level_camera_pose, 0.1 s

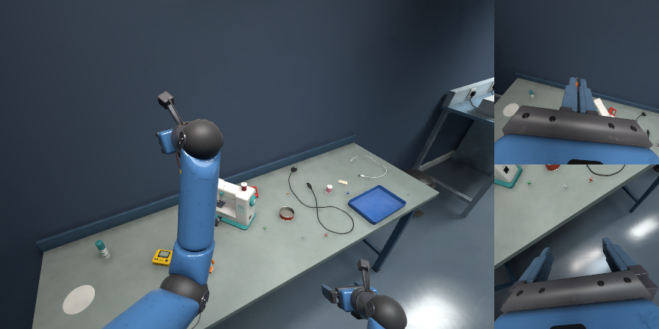R 291 747 364, -5 78 63, 100 0 8, 94. L -200 317 549, -52 40 75, 82 0 57, 7. Base. Camera 896, 0 60 80, 100 0 0
R573687341495578563600500508094 L450579387448540575582500557007 B500500500

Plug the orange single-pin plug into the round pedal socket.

L450579387448540575582500557000 B518450520
